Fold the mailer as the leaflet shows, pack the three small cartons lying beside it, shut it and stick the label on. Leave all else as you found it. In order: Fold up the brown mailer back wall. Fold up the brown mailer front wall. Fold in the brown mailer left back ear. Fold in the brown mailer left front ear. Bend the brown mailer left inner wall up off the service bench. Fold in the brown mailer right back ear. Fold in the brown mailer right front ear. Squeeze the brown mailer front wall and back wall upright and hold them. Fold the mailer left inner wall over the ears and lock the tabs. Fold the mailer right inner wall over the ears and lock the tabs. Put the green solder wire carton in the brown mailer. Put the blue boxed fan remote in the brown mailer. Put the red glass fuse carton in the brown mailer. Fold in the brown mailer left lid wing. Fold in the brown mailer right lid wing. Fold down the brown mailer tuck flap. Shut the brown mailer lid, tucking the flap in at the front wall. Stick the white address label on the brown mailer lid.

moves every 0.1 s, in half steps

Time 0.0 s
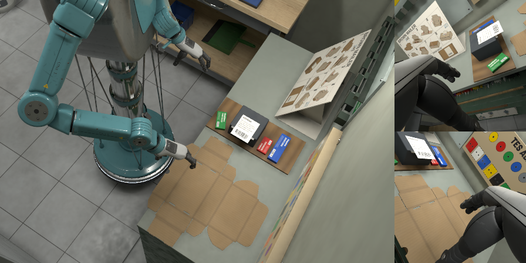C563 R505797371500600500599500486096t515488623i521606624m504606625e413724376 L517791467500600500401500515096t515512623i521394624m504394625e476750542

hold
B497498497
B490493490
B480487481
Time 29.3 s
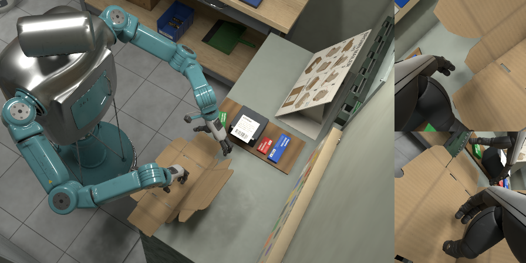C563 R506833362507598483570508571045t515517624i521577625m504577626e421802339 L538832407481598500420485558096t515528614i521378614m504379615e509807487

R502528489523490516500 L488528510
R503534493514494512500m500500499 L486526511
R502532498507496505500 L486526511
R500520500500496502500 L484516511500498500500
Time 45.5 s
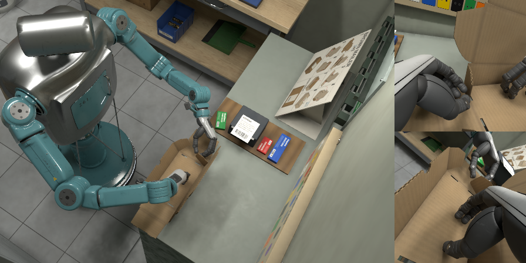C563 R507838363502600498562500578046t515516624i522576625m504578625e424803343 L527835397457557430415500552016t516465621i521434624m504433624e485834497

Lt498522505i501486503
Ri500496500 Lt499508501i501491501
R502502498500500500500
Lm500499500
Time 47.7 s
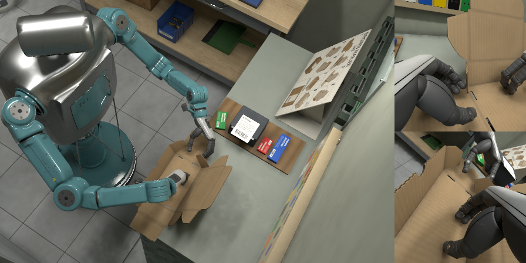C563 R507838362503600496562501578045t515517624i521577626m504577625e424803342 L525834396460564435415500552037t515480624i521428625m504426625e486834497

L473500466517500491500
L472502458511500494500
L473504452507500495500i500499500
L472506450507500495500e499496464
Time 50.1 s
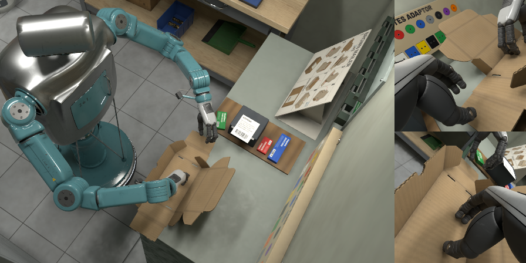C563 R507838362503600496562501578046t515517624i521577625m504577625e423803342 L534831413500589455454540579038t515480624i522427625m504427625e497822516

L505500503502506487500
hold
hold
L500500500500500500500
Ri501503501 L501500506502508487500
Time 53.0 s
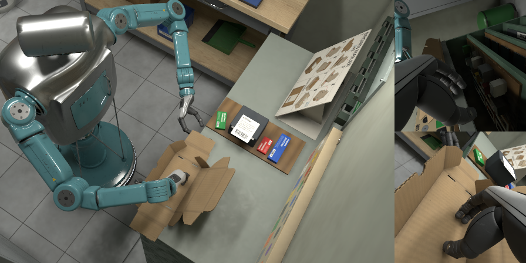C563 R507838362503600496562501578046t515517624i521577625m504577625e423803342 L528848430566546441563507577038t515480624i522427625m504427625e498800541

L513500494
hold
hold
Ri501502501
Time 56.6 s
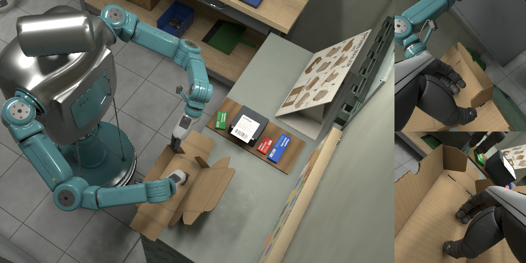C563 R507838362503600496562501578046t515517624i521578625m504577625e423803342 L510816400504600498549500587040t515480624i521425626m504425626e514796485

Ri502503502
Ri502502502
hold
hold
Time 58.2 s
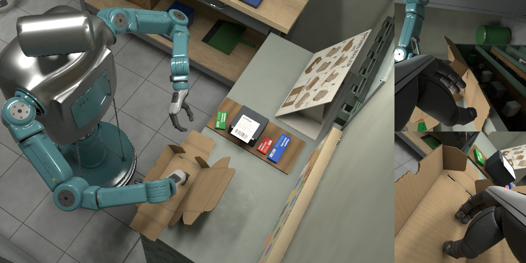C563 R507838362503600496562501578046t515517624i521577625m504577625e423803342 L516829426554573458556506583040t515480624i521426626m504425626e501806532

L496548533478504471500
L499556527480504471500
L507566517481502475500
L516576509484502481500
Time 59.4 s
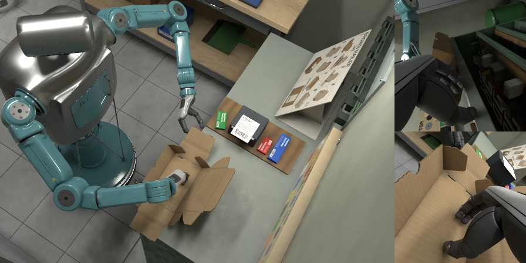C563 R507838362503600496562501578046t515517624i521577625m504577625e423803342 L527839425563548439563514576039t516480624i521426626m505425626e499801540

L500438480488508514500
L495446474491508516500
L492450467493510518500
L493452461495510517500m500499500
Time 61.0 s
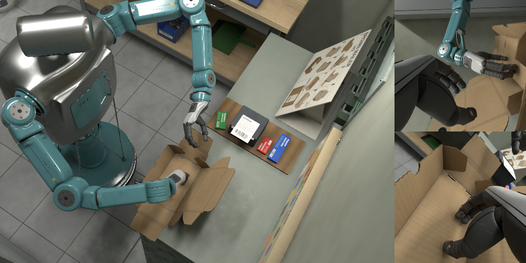C563 R507838362503600496562501578046t515517624i521578625m504577625e423803342 L527804394538558428567536565040t515480624i521426626m504425625e516753507

R496526499i502503501
hold
hold
L502502498
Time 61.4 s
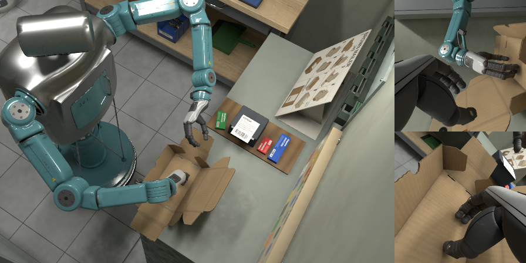C563 R507838362503600496562501578046t515517624i521578625m504577625e424803342 L527803394538558428567536565039t515480624i521426626m504426625e516752507

R491518498t500496500i502506501m500504500 L499502494504498501500t500503501i500498500m500498500
R482486489499502506500t500491500i502513501m500509500 L488500482516496509500
R470452479503508506500t500486500i502520499m500514500 L478498468528492517500t500502500
R459430467511518502500t500483500i500520498m500517500 L470496461532490518500
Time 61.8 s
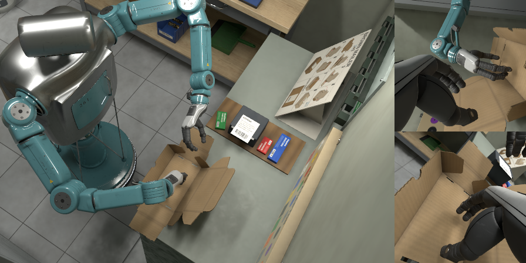C563 R502831359501600498566501576069t515507624i523593626m504588625e421802340 L524804390535570438562532571044t515483625i521424626m504424626e514745501

R450432462518526501500t500482500i498512499m500518500 L470498461532490518500
R445442457523530502500t500481498i498512498m500518499 L473500462532490520500e440416395
R445450455523530502500t501483494i499513494m500518495 L474500460534490520500e439436402
R447462457523530502500t501483492i499516491m500516493 L472500460534490520500e450464418
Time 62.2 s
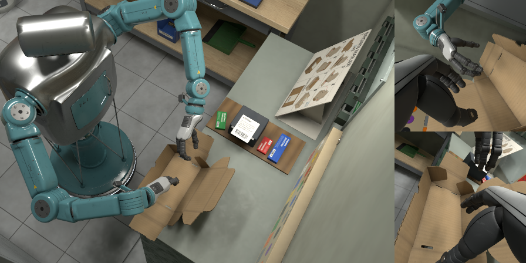C563 R491819351501599513580491559096t515485622i521610622m504610623e409801332 L518804383527587459553522582044t515483624i521424626m504424626e504729480

R453474458523530502500t501482490i500515490m500517489 L475508464532490520500e462488428
R459486457523530502500t500482487i500518486m500514489 L482532467532490520500e477514431
R461494456523530502500t499487489m500512490 L488560470534490520500e491540430
R464498458523532502500i500508493m500509493 L493584473534488520500e502562433
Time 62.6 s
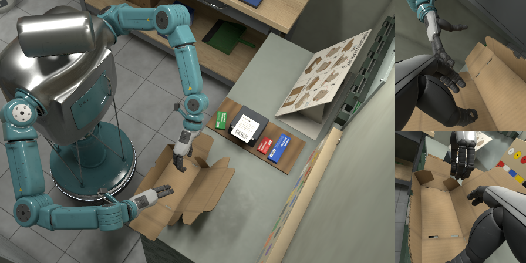C563 R483816342505596529591484538096t515467610i521628608m504627610e396802328 L514813377516597483546508589044t515483624i521424626m504424626e498731465

R464498458523532502500 L496598478530490519500e509578439
R464500460523530502500 L499604484525492516500e515590450
R465500464525530502500 L501602492519494513500e516590465
R471506473523530502500 L502584498512496508500e512572479
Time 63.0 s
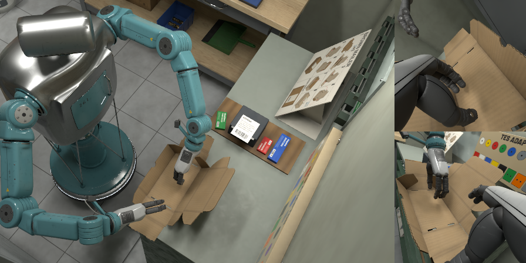C563 R476816335512589543597480513096t515464607i521630607m504631608e384803327 L513834375505600500541498591044t515483624i521424626m504424626e501748454

R477508484521532502500 L500558500507498503500e509548492
R483514497521532502500e445502502 L500540500e508538499
R489518504521532502500 L500532502
R491520506521532502500 L503532504502500500500
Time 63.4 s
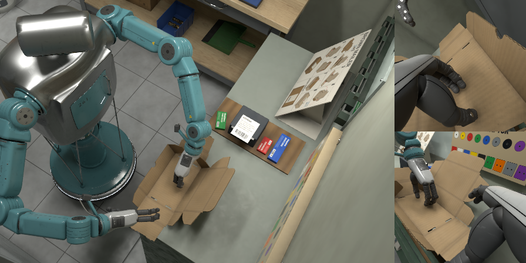C563 R472818335522583552598482487096t515464607i521630607m504631608e373804328 L513838374504600500540499592042t515483624i521427624m504425625e503756454

R493520505521532502500 Li500496501m500499500
R493520505521532502500
R495522505521532502500 Li500494501m500498500
R497524505521532502500 L501530506i499494502
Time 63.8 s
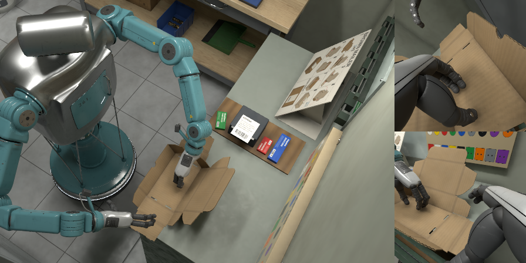C563 R471822337534575557592487463096t515464607i521630607m504631608e363804329 L513838374504600499540499592042t515482624i521427624m504425625e503756454

R505528505523532502500 Li499493502m500498501
R519536505524530500500 Lm500498501
R535544502526528497500 Li500492502
R545552500526528497500
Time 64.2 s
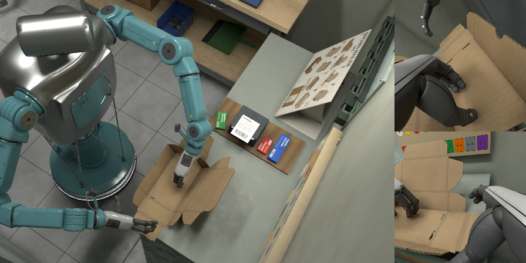C563 R476829338547564561582495442096t515464607i521630607m504631608e361807332 L513838374503600499540500592042t515482624i521427625m504424625e503756454

R545550500524526498500 Li500491502
R529532501514516497500
Li499490502
hold
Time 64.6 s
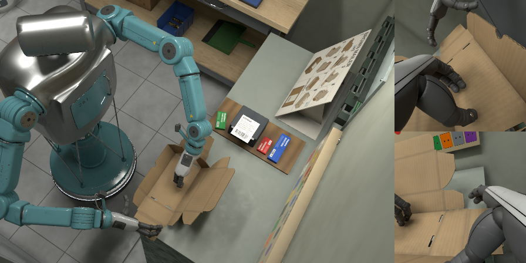C563 R480834339554558561576499434096t515464607i521630607m504631608e365814335 L513838374503600499540500592043t515483624i521427625m504423626e503756454

Li499489501
Li500488501
hold
R503504495 Li500487501
R505506493
Lm500501500
Li500486502
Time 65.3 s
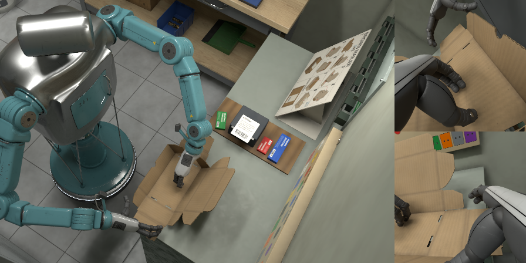C563 R481834338554558561576499435096t515464607i521630607m504631608e365814335 L513838374503600499540500592043t515483624i521426625m504423625e503756454

R504502497
hold
Li500485501
R511506496502504502500
R527510493502512502500
R543512488500514500500 Li499484501
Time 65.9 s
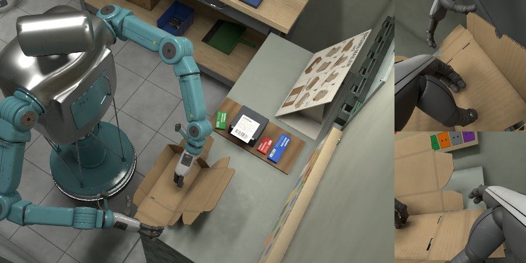C563 R483835338556558560573500432096t515464607i521630607m504631608e367816336 L513838374503600499540500592043t515483624i521425625m504424625e503756454

R548508485500506500500
R546512487500496502500
R544516496498488500500 Li500483500
R536516508498482500500
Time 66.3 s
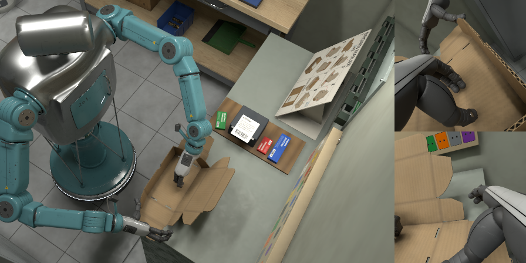C563 R491834335554558561575501434096t518463606i521630607m504631608e376817335 L513838374504600499540500592043t515483624i521426626m504424625e503756454

R528516517498476500500t496501500
R519512525498474498500 Li500482501
R504508532497476496500t496501500
R494508532500484498500
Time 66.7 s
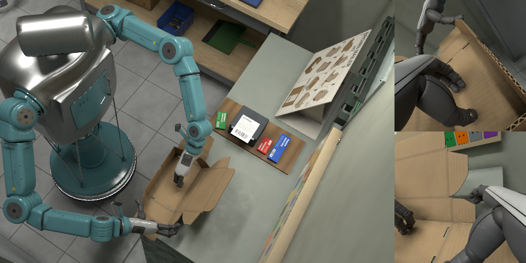C563 R493833338541558570586501449096t515463605i521630607m504631608e383816334 L513838375504600499540500592043t515483624i521425625m504424625e504756454

Rt498501501 Li500482501
R502514512
R506514509t500501501 Li500481500
Ri500498501
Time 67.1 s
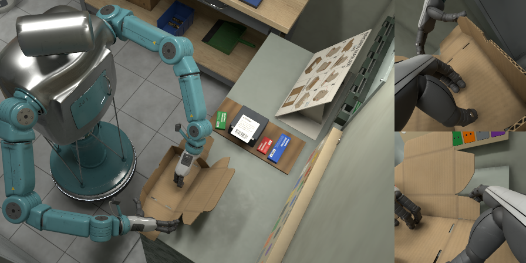C563 R491832340539558572588501452096t513464606i521631606m504631608e382816334 L513838375504600499540500592043t515483624i521425625m504424625e504756454

Rt503502504i502494507m501494508
Rt506508510i501494507m500494508
R506514509500502498500t506507509m500488508 Li500481501
Rt509506506m500482506
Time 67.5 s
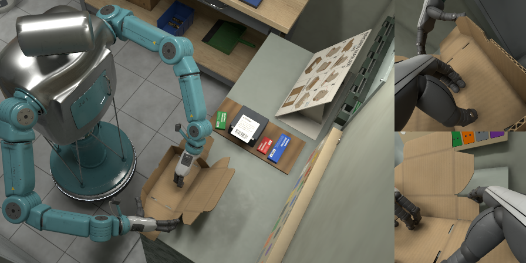C563 R492832340540558571587500451096t518468613i523630609m504626615e382816334 L513838375504600499540499592043t515483624i521425625m504424625e504756454

Rt509501501i499494504 Li500480501
Rt500500501m502492502
Rt490505503i500494504m500493502
Rt483507503i501497502m500492502 Li500481500
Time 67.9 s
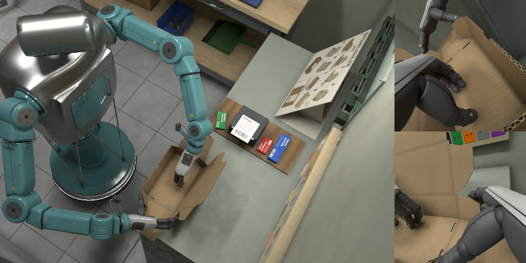C563 R492833341540558571587500451096t521474617i522626612m504612618e382817335 L513838375503600499540500592044t515483624i521424626m504424625e504756455

hold
Rt493503500
Rt500503501i500499501m500497501
Rt501504502
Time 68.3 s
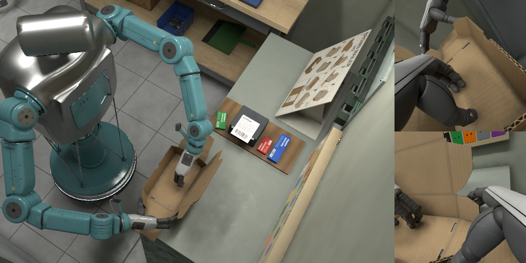C563 R492834342540558571587500451096t508478618i523623614m504608620e382817335 L513838375503600499540500592044t515483624i521424626m504424625e504756455

Rt501504502m500497501
Rt501504501 Li499481499
Ri501497502m499496501
Rt501506502i498492504m500510499
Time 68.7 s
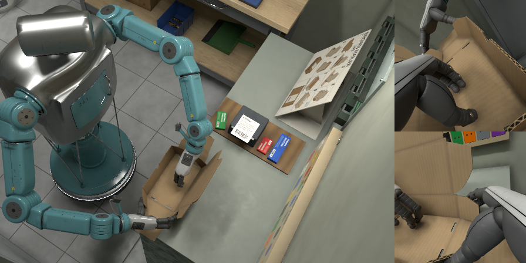C563 R492834342540558571587500451096t510482620i523623615m504607620e382817335 L513838375503600499540500592044t515483624i521424625m504424625e504756455

Rt505501501i498487508
R504504497t505509503i498492503m501507498
Rt504524505i499487504m501496500
Rt502540503i500483503m500489501
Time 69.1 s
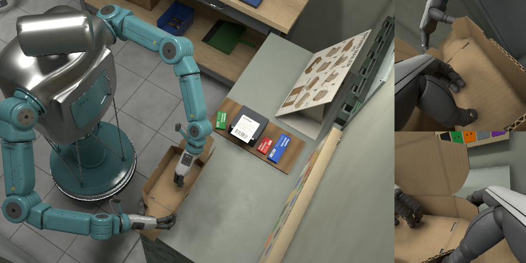C563 R492834342540558571587500451096t513488622i521612620m504615619e382817335 L513838375504600499540500592044t515483624i521424625m504424625e504756455

Ri500485503
R504502497t503525500i499484503m500493502 Li499481501
hold
R502502498t503512502i499481505m500490505
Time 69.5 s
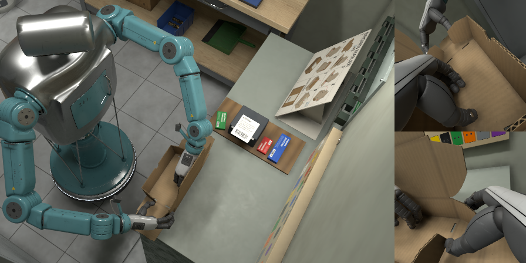C563 R492833341540558571587500451063t515523625i520599623m504605621e382817335 L513838375503600499540500592044t515483624i521424625m504424625e504756455

R502502498t503521493i500470503m500477503
Rt503525490i500466499m500471501
Rt502516492m500475499
R502502500t498468504i501506499m500499501
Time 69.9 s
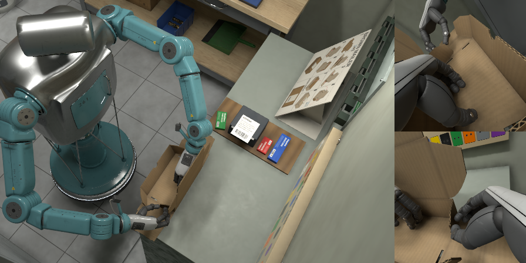C563 R492833341540558571587500451011t518546617i520567624m504577624e382817335 L513838375503600499540500592044t515483624i521424625m504424625e504756455

Rt497459507i502524501m500511502 Li500480500
Ri502529500
R503502495i501521498m500507500
hold
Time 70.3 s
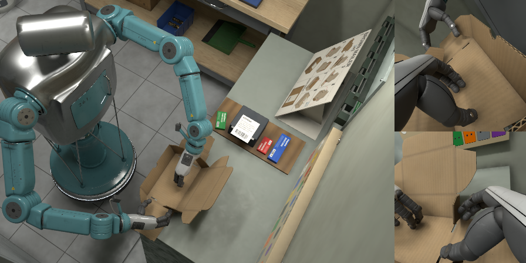C563 R492833342540558571587500451068t515507624i522594624m504587626e382817335 L513838375503600499540500592044t515483624i521424625m504424625e504756455

Ri501505500
R504502497i501500501
Ri501497501
Ri500495501
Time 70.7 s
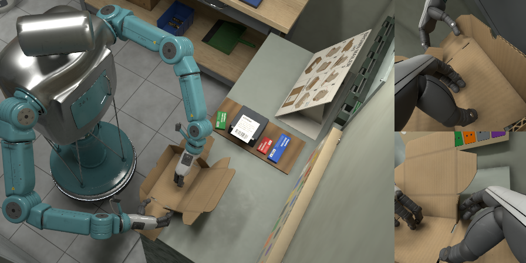C563 R492833341540558571587500451073t515505624i522598624m504588625e382816335 L513838375503600499540500592044t515483624i521424625m504424625e504756455

Ri500493501
Ri500492501
R502504498i500492501
Ri500493501
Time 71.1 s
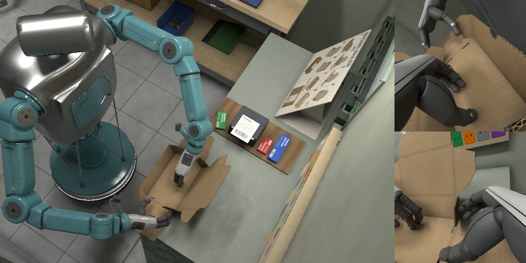C563 R492833341540558571587500451070t515505624i521592625m504588625e382816335 L513838375503600499540500592044t515483624i521424625m504424625e504756455

Ri500493501
hold
Li499480500
hold
